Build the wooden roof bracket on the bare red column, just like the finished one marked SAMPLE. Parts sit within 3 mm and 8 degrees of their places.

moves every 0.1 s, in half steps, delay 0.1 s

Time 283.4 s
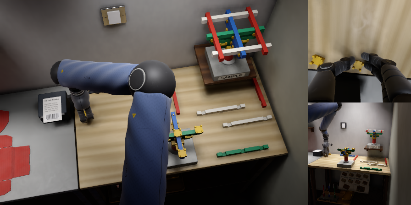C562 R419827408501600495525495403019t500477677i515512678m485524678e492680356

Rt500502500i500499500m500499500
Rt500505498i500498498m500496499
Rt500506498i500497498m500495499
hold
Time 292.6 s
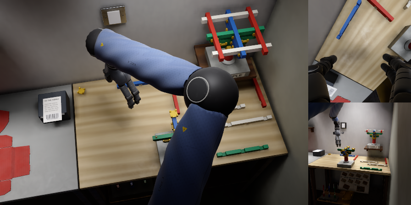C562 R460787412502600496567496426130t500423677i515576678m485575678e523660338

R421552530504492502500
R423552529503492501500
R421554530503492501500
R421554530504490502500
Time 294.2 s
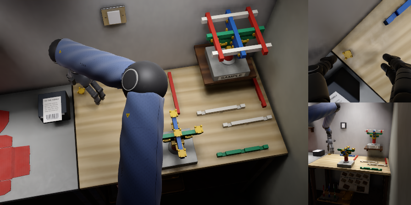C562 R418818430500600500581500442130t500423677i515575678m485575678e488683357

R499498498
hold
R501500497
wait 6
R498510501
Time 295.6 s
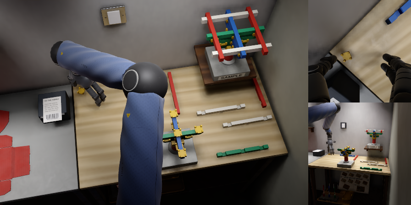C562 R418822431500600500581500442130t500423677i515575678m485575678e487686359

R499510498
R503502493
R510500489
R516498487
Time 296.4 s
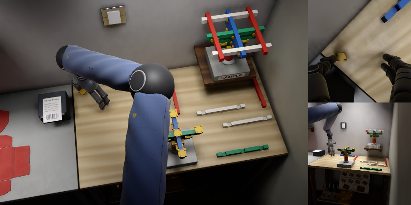C562 R422825428500600500581500442130t500423677i515575678m485575678e493686358

R521498484
R521498484
R516496485
R507490493
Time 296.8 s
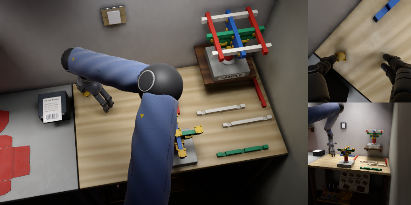C562 R427825424500600500581500442130t500423676i515575678m485575678e498685357

R499480498
R496460501
R496446501
R497460499
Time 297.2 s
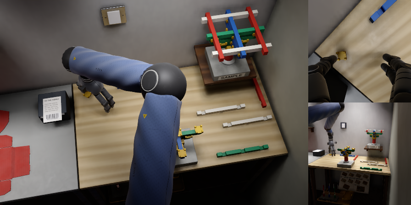C562 R428821424500600500581500442130t500423676i515575678m485575678e499682356

hold
hold
hold
hold
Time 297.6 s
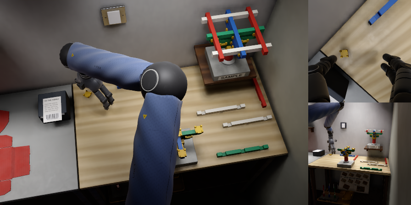C562 R428816424500600500581500442130t500423676i515575678m485575678e499679355

hold
R496496498
hold
hold
hold
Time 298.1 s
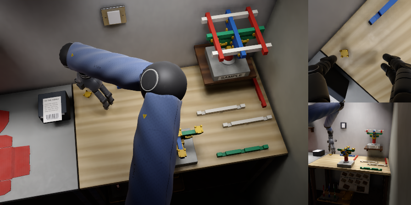C562 R428816424500600500581500442130t500423676i515575678m485575678e499679355

R482500502499506498500t500509500i500491500m500491500
R463502505499510498500t500513500i500487500m500488500
R449504509498512497500i500487500m500487500
R448502512498514497500t500507500i500487500m500487500e438518514
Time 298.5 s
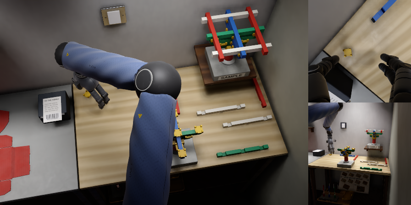C562 R423817425500600499578499438112t500432677i515566678m485566678e496680356

R454502513498514497500t500504500i500487500m500487500
R464502514498514497500t500504500i500487500m500487500
R475504509499512498500t500506500i500488500m500488500
R484502505499510498500t500508500i500488500m500488500
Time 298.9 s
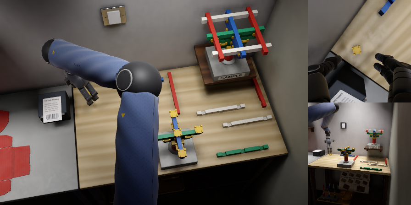C562 R414818428503600497571496430091t500438677i515552678m485552678e484684358

Rt500510500i500488500m500488500
R499498498500502500500t500510500i500488500m500488500
Rt500511500i500488500m500488500
Rt500512500i500488500m500488500
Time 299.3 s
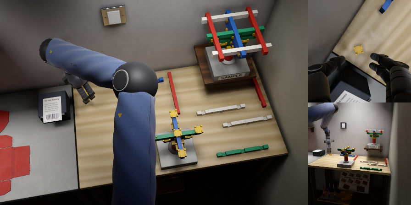C562 R413818429503600496569495428067t500449677i515538678m485538678e481685359

Rt500512500i500495500m500495500
Rt500512500i500495500m500495500
Rt500512500
R500498500t500501500i500498500m500498500
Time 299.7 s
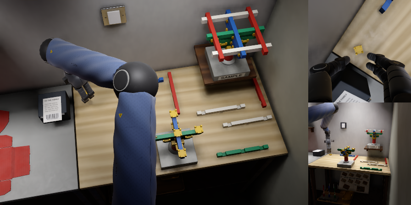C562 R413818429503600496569495428044t500463677i515530678m485530678e482685359

Rt500503499i500495499m500495499
Rt500501500i500500501m500500501
Rt500506500i500498500m500498500
Rt500502500i500501500m500501500
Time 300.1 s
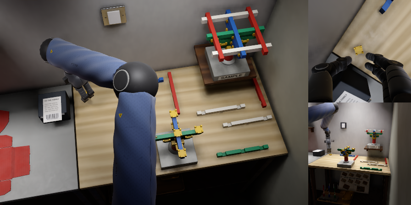C562 R413818429503600496569495428037t500467676i515527678m485527678e481685359

Ri500499500m500499500
Rt500501500i500501500m500501500
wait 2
R501510497
R503522498502502499500
R502532499
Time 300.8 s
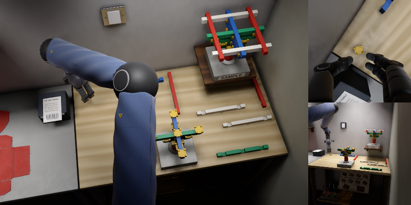C562 R413819429503600496569495428035t500470676i515528678m485528678e482686359

R500532500
R499524498
R499512498500500500500
hold
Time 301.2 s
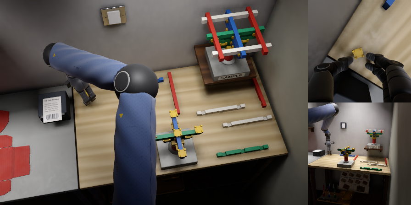C562 R414826429503600496568495427035t500471676i515528678m485528678e482690361

hold
hold
Rt500504500i500495500m500495500
hold
Rt500505500i500495500m500495500
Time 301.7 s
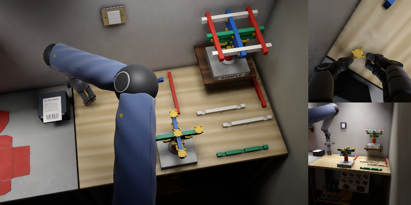C562 R414826429503600496568495427031t500472676i515526678m485526678e481691361

Rt500504500i500495500m500495500
Rt500504500i500495500m500495500
Rt500505500i500495500m500495500
Rt500499500i500500499m500495500
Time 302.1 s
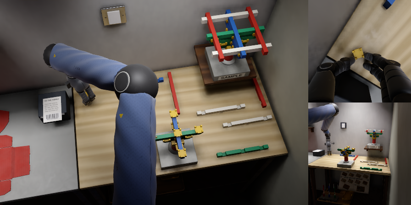C562 R414826429503600496568495427022t500476677i515522679m485520678e481691361

Ri500500499m500495500
Rm500495500
Rm500495500
Rm500495500
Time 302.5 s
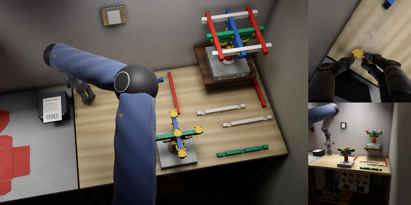C562 R414826429503600496568495427021t500475677i515522678m485514678e481691361

Rm500495500
Rm500495500
Rt500502499m500499499
Rt500505498i500497499m500498498
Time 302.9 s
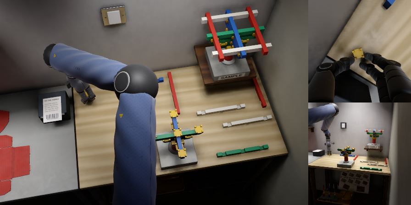C562 R414826429503600496568495427018t500475677i515522678m485509678e481691361

hold
Ri500496499
hold
Rt500503500
hold
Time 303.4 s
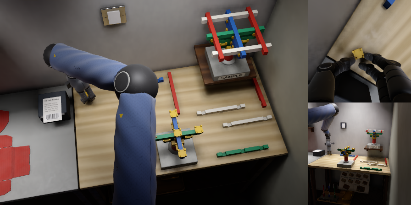C562 R414826429503600496568495427015t500477676i515522678m485508676e481691361

hold
R499480498i500495499
R502464496
R520456480500494500500
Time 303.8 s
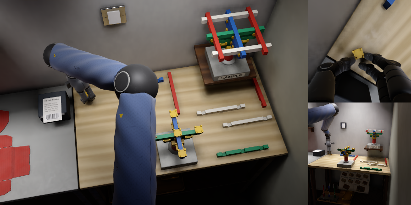C562 R414825429503600496568495427015t500477676i515522678m485508676e482690360

R541458461500488500500
R559456447500488500500
R566456443500488500500
R566456440497486499500e570450469
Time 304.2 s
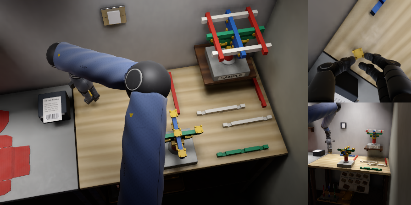C562 R422816422504600497573496431015t500477676i515522678m485508676e492681356

R565456439497486499500e568450465
R565456439497486499500e569454462
R565458439497488499500e568458461
R565458439499488498500
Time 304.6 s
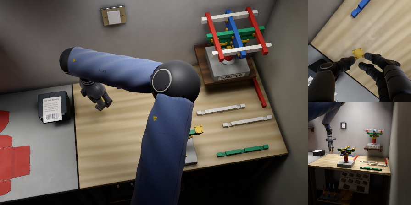C562 R436807409504600498579496439015t500477676i515522678m485508676e508669348

R564458441499486498500
R563458440497486499500
R565456439497488499500
R566456440497488499500e562462445
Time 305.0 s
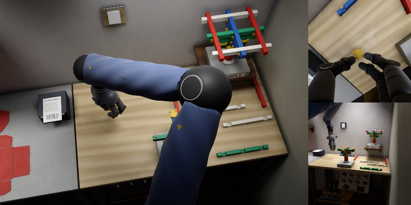C562 R450799396504600498585496447015t500477676i515522678m485508676e524660337

R566458440499486498500e557462441
R566458440499486498500e559466440
R566458440497488499500e561470436
R567458442497488499500
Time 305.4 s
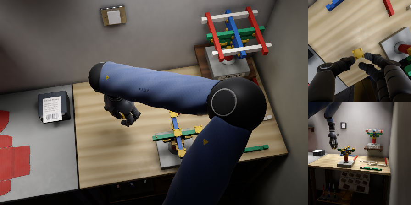C562 R465790383504600499590496456015t500477676i515522678m485508676e538651323

R567460442499488498500
R567460442499486498500
R567464442499486498500e555478426
R561472446499488498500
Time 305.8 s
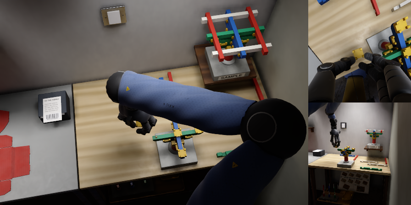C562 R480781370504600499594496465015t500477676i515522678m485508676e552645307

R552478455497488499500
R539490468496488498500
R528502477498488497500
R516506485499488498500
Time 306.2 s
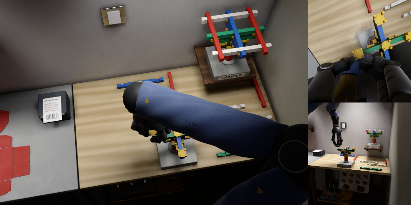C562 R492777360504600499597496474015t500477676i515522678m485508676e561642294

R508504490499488498500e522518497
hold
R497500499
hold
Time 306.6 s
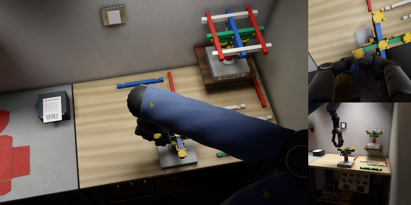C562 R495779358505600499598495482015t500477676i515522678m485508676e564645293

R496498498500500500500
hold
R499498498
hold
